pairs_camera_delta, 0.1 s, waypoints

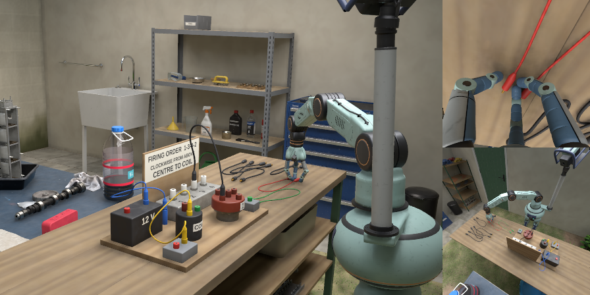R 333 137 2171, -2 97 25, -72 -19 66, 20, tips 0 -34 147, 9 5 147, -8 5 146. Base. Camera 1491, 3 -97 -24

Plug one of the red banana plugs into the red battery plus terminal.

position x=+0 y=+2 z=+0 grip=-7 thumb thumb_x=+0 thumb_y=+6 thumb_z=+0 index index_x=-4 index_y=-2 index_z=+0 middle middle_x=+4 middle_y=-3 middle_z=+0 | base forward=+0 left=+0 turn_left=+0.0
